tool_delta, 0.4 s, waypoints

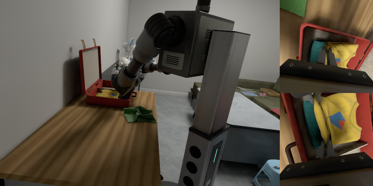R -87 457 1404, -42 86 -29, -91 -42 5, 7. L -93 456 1269, -42 90 -7, -91 -42 4, 7. Base. Camera 520, 3 31 95, 99 -10 0

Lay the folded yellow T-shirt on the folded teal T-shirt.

R500496500505500501507 L500497503504500500515 B500500500
